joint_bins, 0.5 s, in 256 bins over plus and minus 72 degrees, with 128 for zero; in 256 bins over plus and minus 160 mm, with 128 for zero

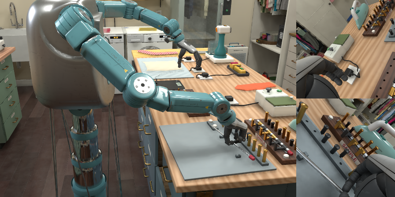R joints 43 27 -38 51 50 -44 -11, 600 -298 33, 0 -1 -100, 96 28 0, 0, tips 18 37 106, 19 53 108, 7 44 66. L joints 88 53 -103 96 -114 41 -146, 538 247 197, -1 0 -100, -93 37 0, 79, tips 15 1 124, 21 -92 125, 4 -94 125. Torso joints 468. Base. Camera 172 -1263 632, 9 92 -37, 99 -10 0

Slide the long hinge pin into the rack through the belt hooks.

125 133 128 166 107 103 166 0 128 128 128 128 128 128 128 128 128 118 109 128 105 129 118 121 160 128 123 128 128 134 128 128 134 128 128 128 128 128
